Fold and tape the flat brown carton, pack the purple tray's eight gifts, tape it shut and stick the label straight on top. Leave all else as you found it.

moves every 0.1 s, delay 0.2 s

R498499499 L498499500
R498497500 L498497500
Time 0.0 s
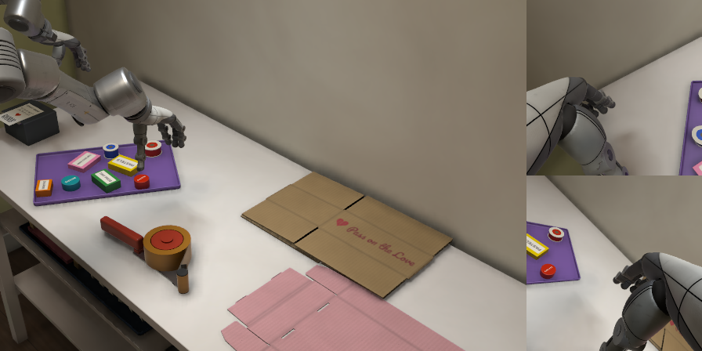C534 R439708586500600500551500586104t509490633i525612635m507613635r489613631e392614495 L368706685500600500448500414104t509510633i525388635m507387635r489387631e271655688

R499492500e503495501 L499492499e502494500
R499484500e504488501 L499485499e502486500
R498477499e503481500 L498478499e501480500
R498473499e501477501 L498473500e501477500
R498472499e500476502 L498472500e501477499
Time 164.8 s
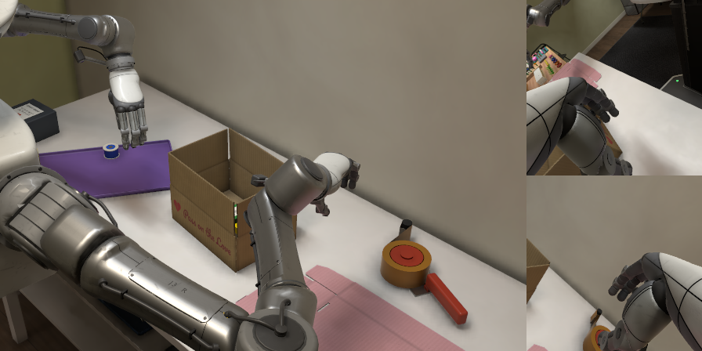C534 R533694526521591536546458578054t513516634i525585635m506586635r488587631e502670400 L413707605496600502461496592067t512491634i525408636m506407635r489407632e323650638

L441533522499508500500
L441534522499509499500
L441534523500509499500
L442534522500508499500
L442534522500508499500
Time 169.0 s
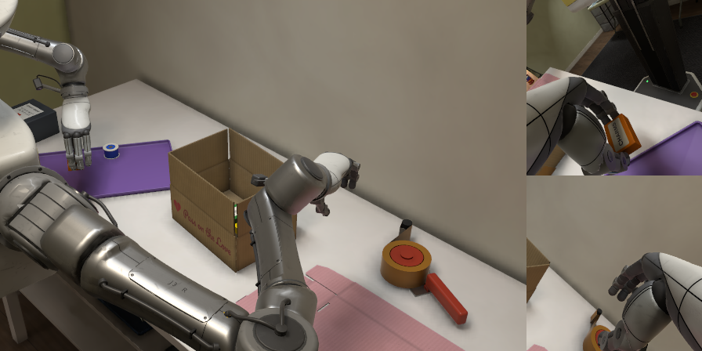C534 R533694526521591536546458578054t513516634i525585635m506586635r488587631e503670400 L391726613500600500474500596047t514480634i525417635m506417635r489423632e306647631

L557462479499492499500t500489498
L557464479498493499500t500489498
L558469478499493498500t500489498
L559476478499493498500t500489498m500504499e554509512
L562484477499493499500t500489498
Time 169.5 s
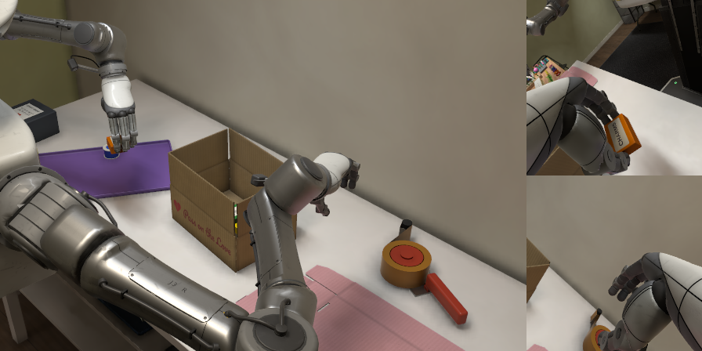C534 R533694526521591536546458578054t513516634i525585635m506586635r488587631e502670400 L421708602500600498461502592047t514480634i525417635m506417635r489423632e328653639

L564491476499493499500t500489498
L566497476499492498500t500489498
L565500476499492498500t500489498
L565501475500493498500t500489498e566509491
L566501475500493498500t500489499e564507487
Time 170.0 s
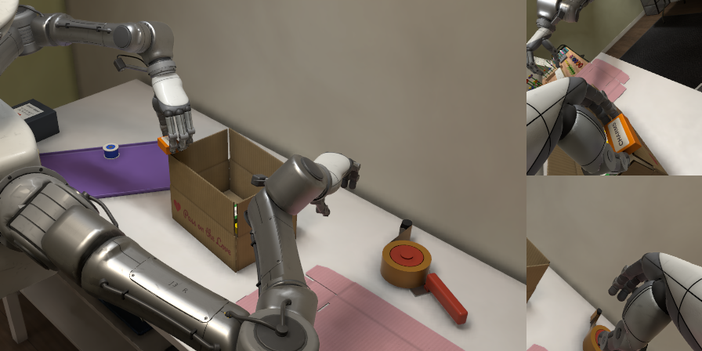C534 R533694526521591536546458578054t513516634i525585635m506586635r488587631e502670400 L458703589501600496448504586047t514480634i525417635m507417635r489423632e361659641

L564503476500493498500t500489499e559506484
L560508478500493498500t500489499
L549519482500494498500t500489498
L536532488500495498500t500489498
L519549494t499489498
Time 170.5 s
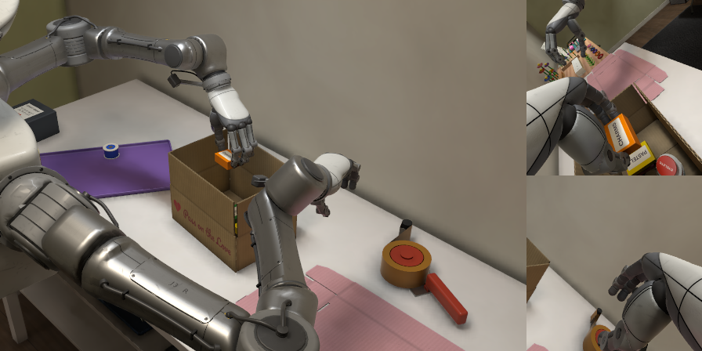C534 R534694526521591536546458578054t513516634i525585635m506586635r488587631e502670400 L488709577502600496439504579047t514480634i525417635m507417635r489423632e391663632

L507562498t499489498e506535491
L501569500t499489498e501538491
L499569501t499489498e500538490
L498554501t499489498
L497535501t499489499
